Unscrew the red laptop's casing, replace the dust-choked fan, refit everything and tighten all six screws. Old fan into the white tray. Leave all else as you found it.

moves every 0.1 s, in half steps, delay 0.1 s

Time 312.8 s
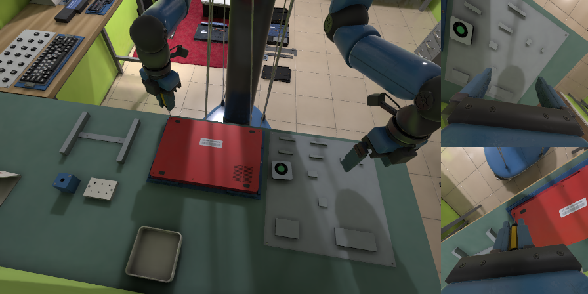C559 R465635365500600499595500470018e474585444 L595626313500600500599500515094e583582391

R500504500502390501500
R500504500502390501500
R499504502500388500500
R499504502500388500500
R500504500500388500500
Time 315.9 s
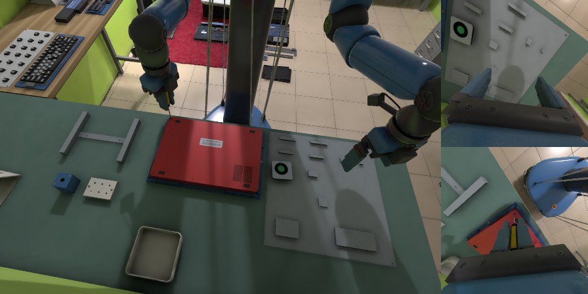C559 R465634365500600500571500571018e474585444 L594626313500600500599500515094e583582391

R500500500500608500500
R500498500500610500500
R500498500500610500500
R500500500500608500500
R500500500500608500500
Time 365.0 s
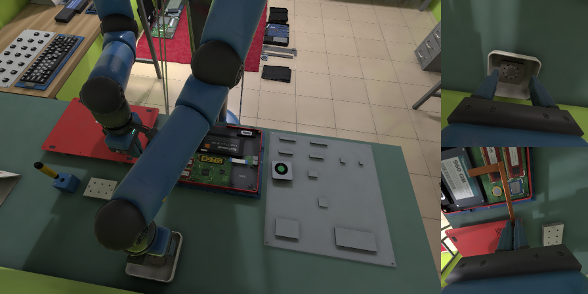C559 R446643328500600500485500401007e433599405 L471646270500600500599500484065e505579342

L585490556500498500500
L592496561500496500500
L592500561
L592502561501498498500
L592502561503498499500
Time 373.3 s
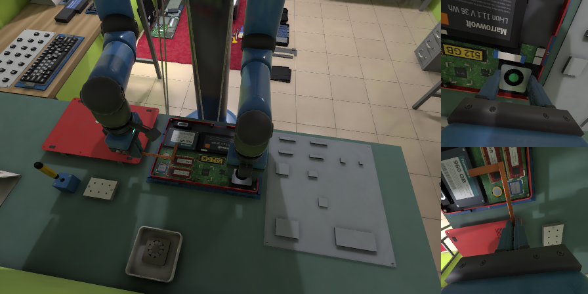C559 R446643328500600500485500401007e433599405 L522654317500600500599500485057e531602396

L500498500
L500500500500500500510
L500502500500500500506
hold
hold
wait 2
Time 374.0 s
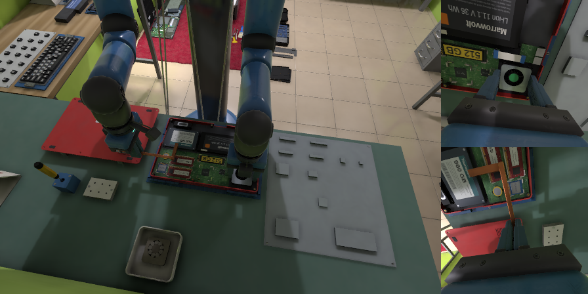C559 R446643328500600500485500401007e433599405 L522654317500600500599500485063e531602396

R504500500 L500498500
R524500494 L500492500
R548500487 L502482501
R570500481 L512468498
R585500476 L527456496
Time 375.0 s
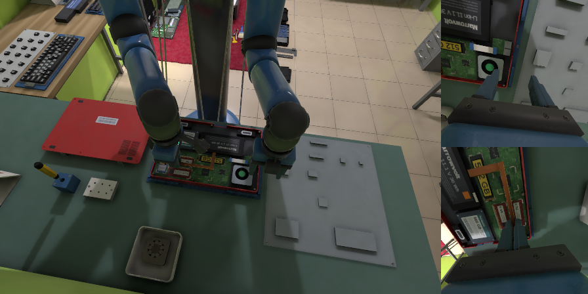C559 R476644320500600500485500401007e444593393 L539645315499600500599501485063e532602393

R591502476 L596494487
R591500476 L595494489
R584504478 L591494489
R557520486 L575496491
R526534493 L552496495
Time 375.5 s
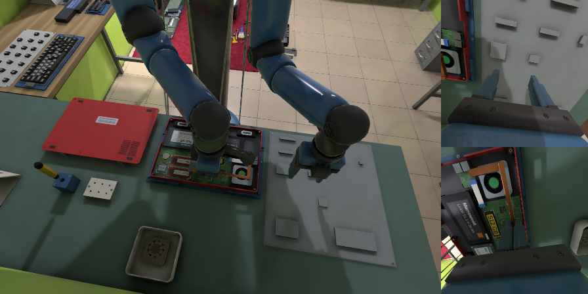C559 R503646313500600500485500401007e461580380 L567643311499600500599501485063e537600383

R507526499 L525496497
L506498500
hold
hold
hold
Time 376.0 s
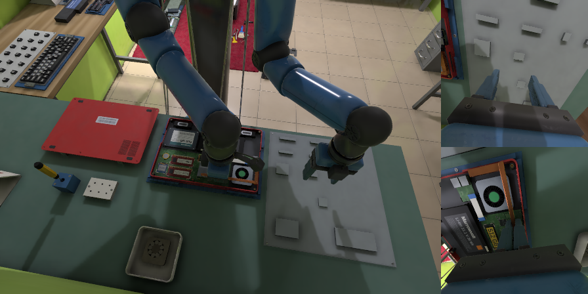C559 R505650313500600500485500401007e461580379 L572643311500600500599500485063e538600382

hold
R501506498
R501512498
R500512500
R500508500
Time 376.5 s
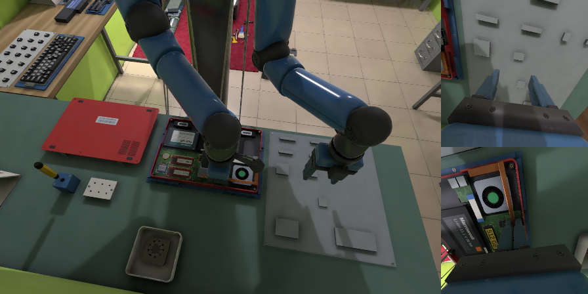C559 R505652313500600500485500401007e462579378 L572643311500600500599500485063e538600382

R500506500
R500504500
R500504500
hold
hold
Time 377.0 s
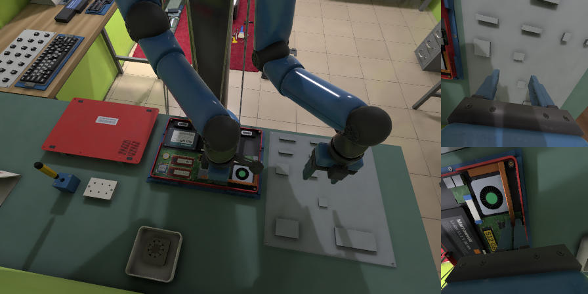C559 R505653313500600500485500401007e462578378 L572643311500600500599500485063e538600382

hold
R500500500500500500510
R500500500500500500506
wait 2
R500498500
R500492500
R500484500
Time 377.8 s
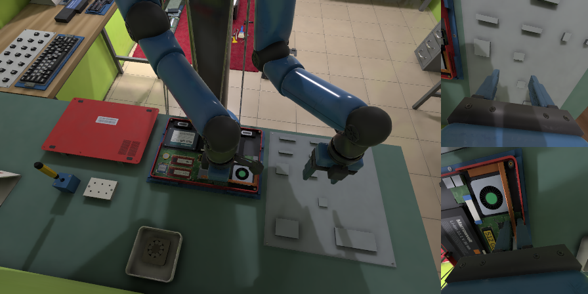C559 R505653313500600500485500401013e462579378 L572643311500600500599500485063e538600382

R499482502
R497482503500500500487
R480490511
R461496521
R452502528
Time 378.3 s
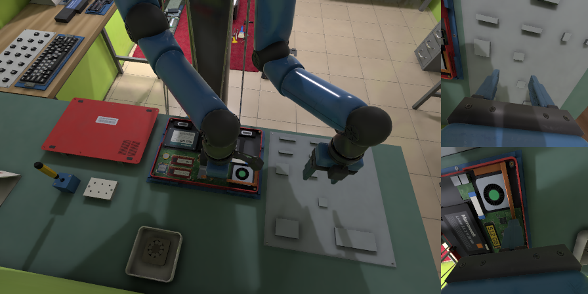C559 R502649314500600500485500401000e458583382 L572643311500600500599500485063e538600382

R455504527
R473506515
R492508503
R500510500
R503510499
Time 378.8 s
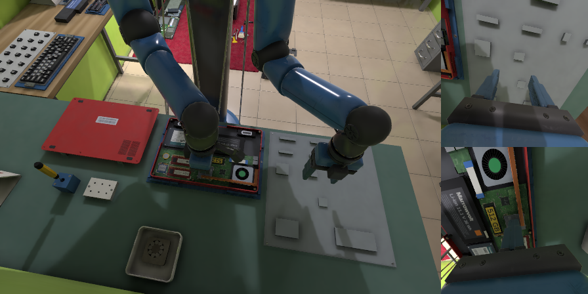C559 R494650319500600500485500401000e453588387 L572643311500600500599500485063e538600382

R500508500
R499506502
hold
hold
R499504502500500500500
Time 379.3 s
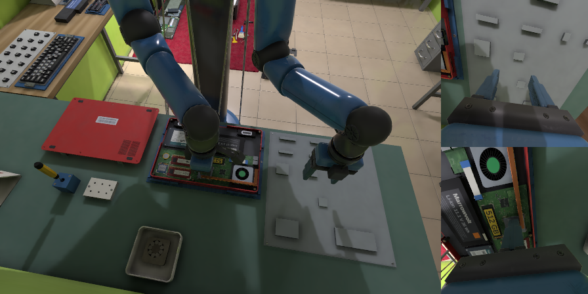C559 R495652318500600500485500401000e454587387 L572643311500600500599500485063e538600382

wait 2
R499508502
R499512502
R499518502
R499522502
R499522502
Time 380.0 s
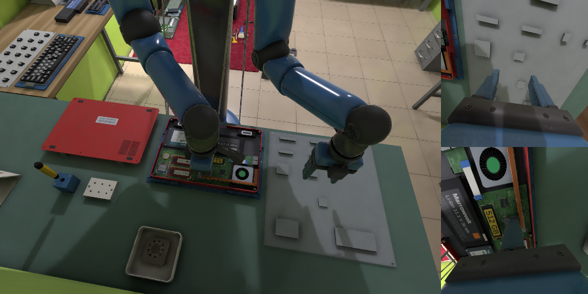C559 R495652318500600499485499401000e454587387 L572643312500600500599500485063e538600382

hold
R499516502
R499510502
R499506502
R499504502
hold
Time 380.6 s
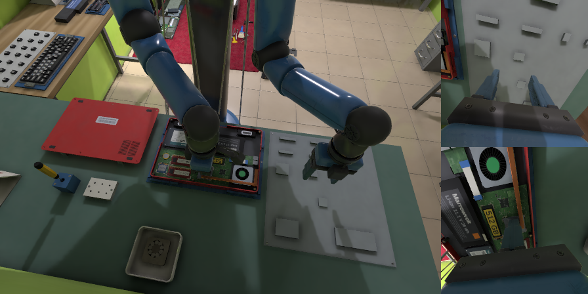C559 R495652318500600500485500401000e454588387 L572643311500600500599500485063e538600382

hold
R499480502
R499458502
R500450500
R500456500
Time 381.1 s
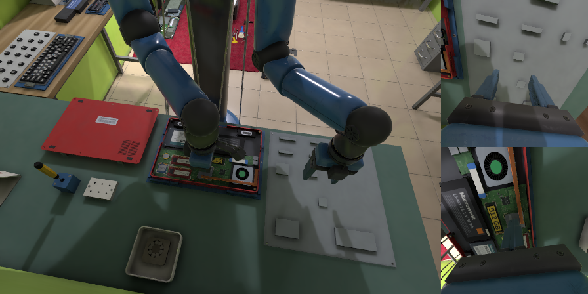C559 R495645319500600500485500401000e453588387 L572643311500600500599500485063e538600382

R500474500
hold
R500500500
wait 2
B498502501
B493505502
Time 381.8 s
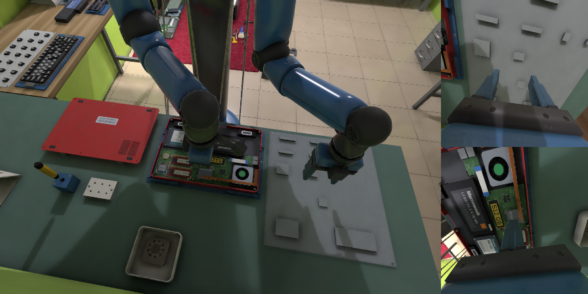C559 R495642319500600500485500401000e454588387 L572643311500600500599500486063e539600382

B486509504
B481513506
B476517507
B472520509
B468523510
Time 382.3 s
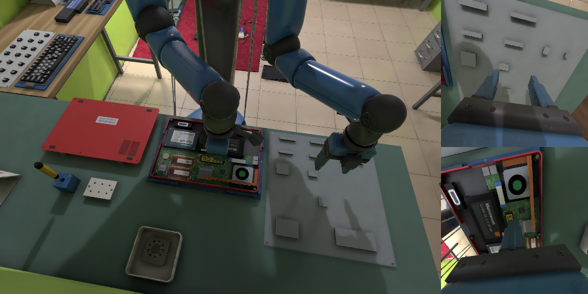C559 R506642326500600500487500401000e462588392 L584643320500600500599500487063e547600389

B465525511
B462526512
B460527512
B459528513
B458529513
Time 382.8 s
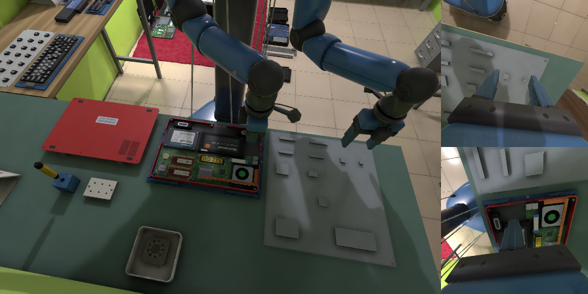C559 R533642345500600500492500400000e487588410 L611643343500600500600500493063e572600411

B458529513
B459529513
B461527512
B464525511
B467523510
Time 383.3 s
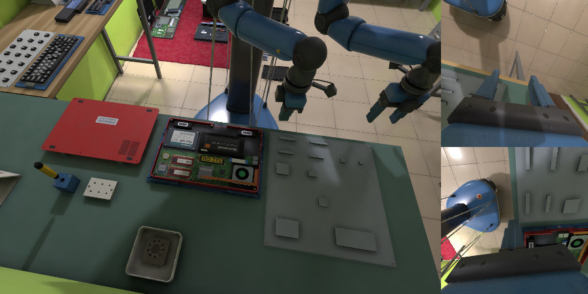C559 R559642364500600500497500400000e509588427 L636643366500600500600500497063e594600432

B471521509
B475518508
B479514507
B484510505
B490507503
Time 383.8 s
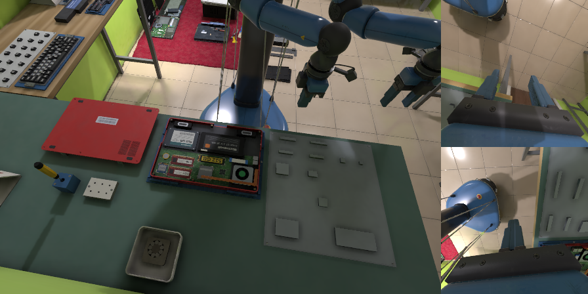C559 R573642376500600500499500400000e522588437 L651643380499600500600501500063e607600444

hold
hold
hold
hold
hold
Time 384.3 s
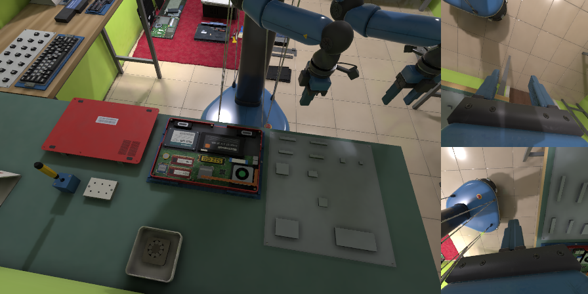C559 R574642376500600500500500400000e523588438 L651643380500600500600500500063e608600445

hold
R481516503493502501514 L480496492
R455536504485506500500 L452494481500502500500
R432548507478510502500 L426492470500504500500
R416550511473510502500 L411488464500504500500
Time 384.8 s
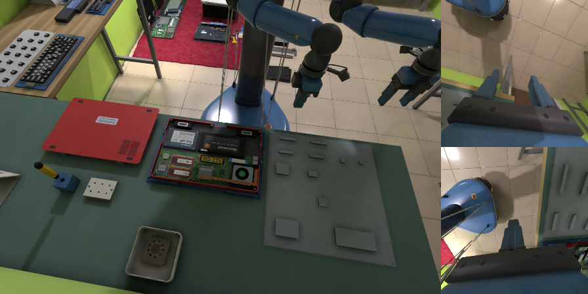C559 R566649377499599490495490401000e516593446 L642642376500600500600500499063e606600446

R407544512471510503500 L405486462500504500500
R402532513469510503500 L405488462
R400518512469508503500 L408488461499504502500
R397506510469508503500 L406488460499504502500
R398494507469506503500 L404488459499504502500
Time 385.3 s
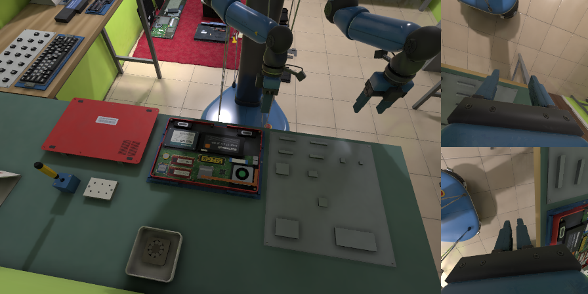C559 R541656380495594465488465407014e500601464 L619639367500600500600500496063e603600443

R397486504471506501500 L404488459500504500500
R397480500471504501500 L406488460500504500500
R396478495469504503500 L407488458499504502500
R398478491468502504500 L407488458499504502500
R398480487465502506500 L406488460499504502500
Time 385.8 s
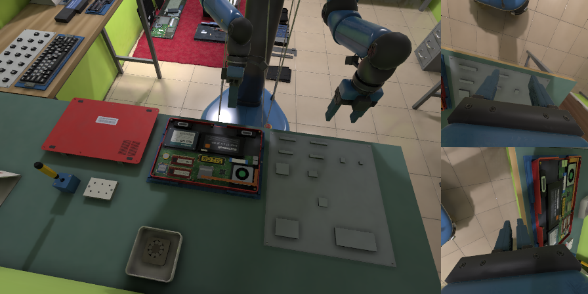C559 R512651380492580440485440421014e487601487 L593636356501600500600500492063e598598434

R402484487464504505500 L406488460499504502500
R406488486463506507500 L406488460499504502500
R413490485464506509500 L406488460499504502500
R417488486466508510500 L408488461500504500500
R420486485465510507500 L410488462500504500500
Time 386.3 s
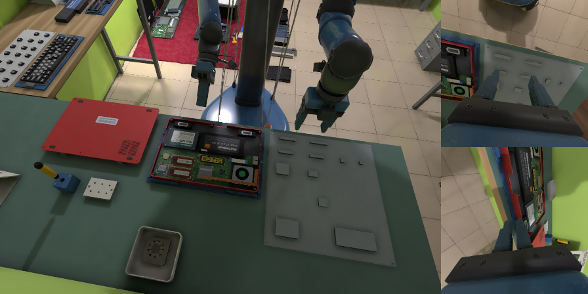C559 R487647376486555418487417446014e490598502 L566633344500600500599500488063e589593421

R422484486465510507500 L417488465499504502500
R422482484464508509500 L439492475499504502500
R422478480467506508500 L461494484
R439482484476504506500 L481496493
R461488491488502504500
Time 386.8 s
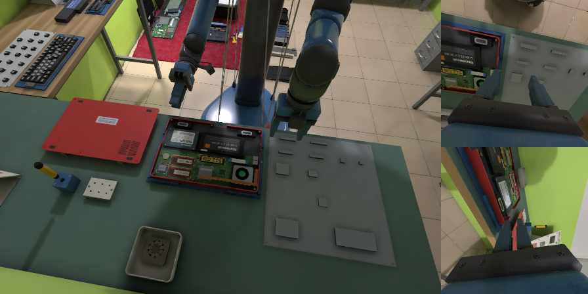C559 R466642372476526406490403476014e498598500 L549630337500600500599500485063e579585410

R470494494493500501500
R472494495494498500500
R472496495496498499500
R473494493496500500500
R473494491493500501500
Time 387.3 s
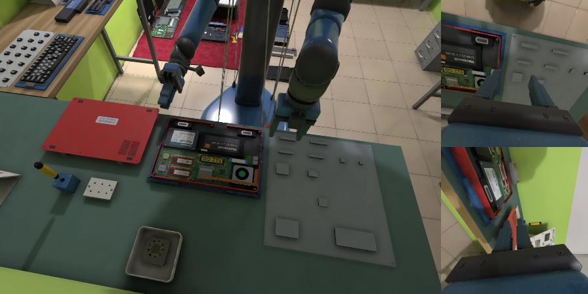C559 R458640370477518405492402483014e500599494 L549630337500600500599500485063e579585410

R463494496493500501500 L500500500
R435494506490498503500
R413496519488496504500
R407496538486496507500
R414496554486496507500
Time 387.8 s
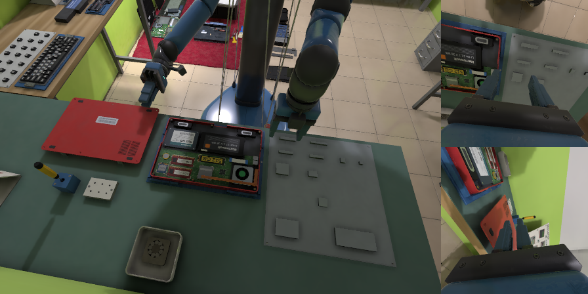C559 R439639374479507403495400493014e500601484 L549631337500600500599500485063e579585410

R424496566489494506500
R433496570491492507500
R447498563496494505500
R464500546499496502500
R482500523
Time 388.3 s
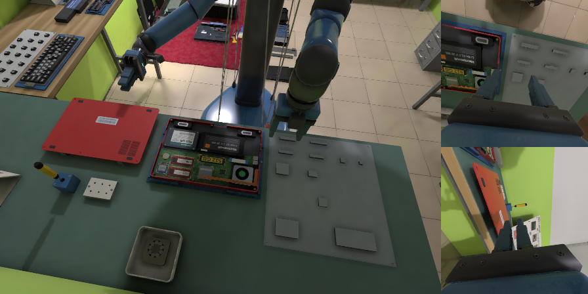C559 R423639390485500401500400500014e496601477 L549630337500600500599500485063e579585410

R496500505
hold
hold
hold
R496524494
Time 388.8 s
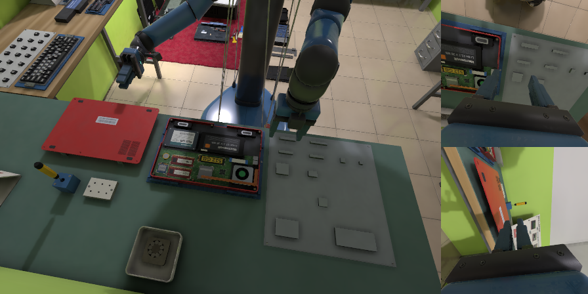C559 R422639391485500401500400500014e496601477 L549631337500600500599500485063e579585410

R492548488
R489556478
R490550470500498500500
R492530460
R493510454
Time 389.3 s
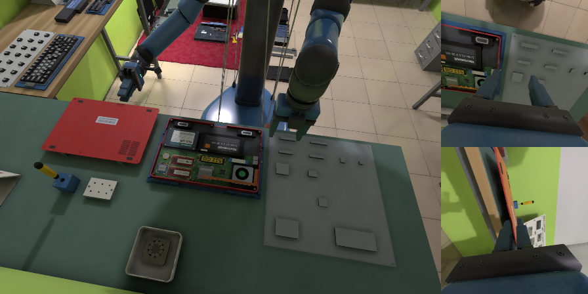C559 R420651384485499401500400501014e484601471 L549631337500600500599500485063e579585410

R495500459
R497498471
R498500484
hold
hold
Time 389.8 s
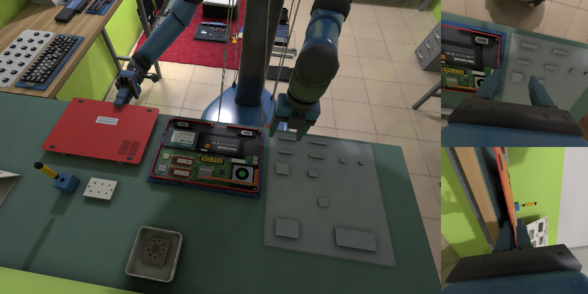C559 R419651377485500401500400500014e480600468 L549631337500600500599500485063e579585410

R501498503500500500486
hold
R500500500
hold
hold
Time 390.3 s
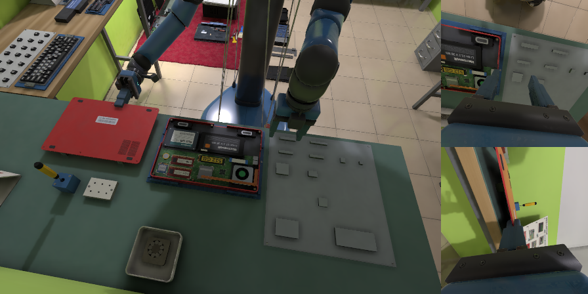C559 R419651377485500401500400500002e480600468 L549631337500600500599500485063e579585410

hold
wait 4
R501496503
hold
hold
hold
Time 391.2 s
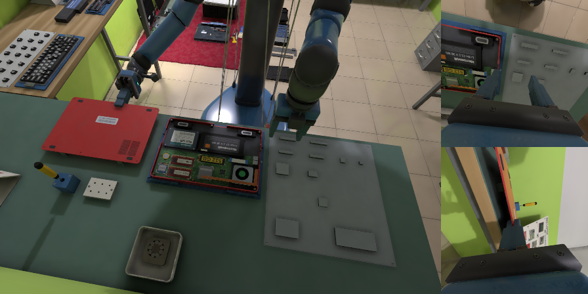C559 R419651377485500401500400500002e480601468 L549631337500600500599500485063e579585410

R502472501
R507450499
R531454493
R561468488
R585482482
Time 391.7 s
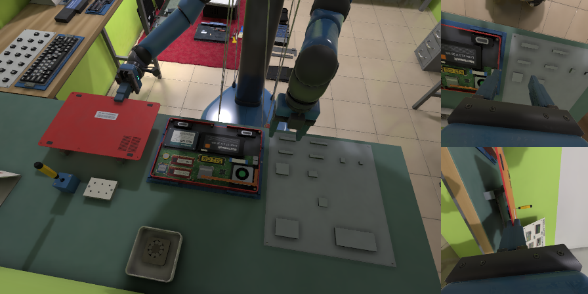C559 R426643376485501401500400499002e490602474 L549631337500600500599500485063e579585410

R598494477
R600498476
R600498477
R600498476
R600498476
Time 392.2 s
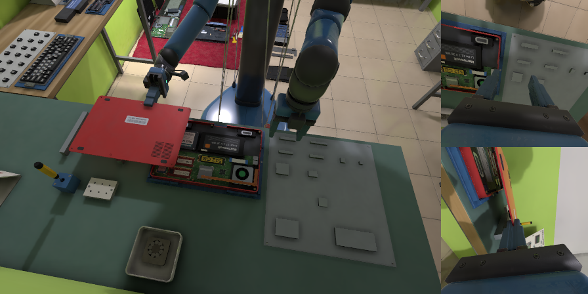C559 R453642369484500401500400500002e498601485 L549631337500600500599500485063e579585410

R595498478
R588500479
R585500480
R583498481
R584498480
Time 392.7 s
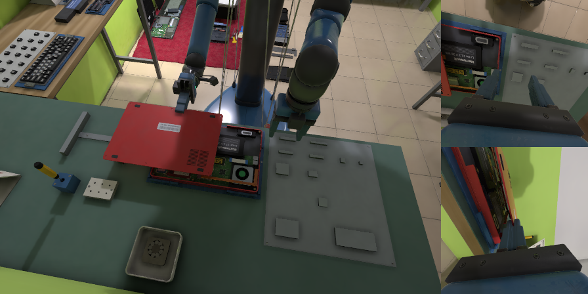C559 R477642363485500401500400500002e494600490 L549631337500600500599500485063e579585410

R589498477
R593498477
R591502478
R583508481
R555520487
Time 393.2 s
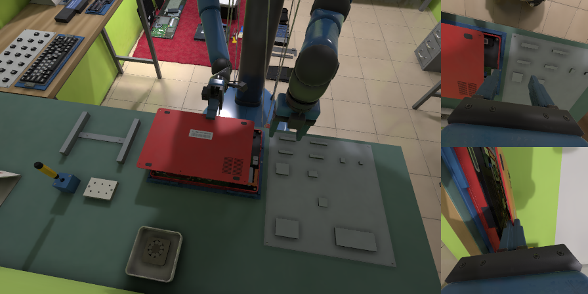C559 R502643358484500401500400500002e490601481 L549631337500600500599500485063e579585410

R524530494
R505522498
R500506500
hold
hold
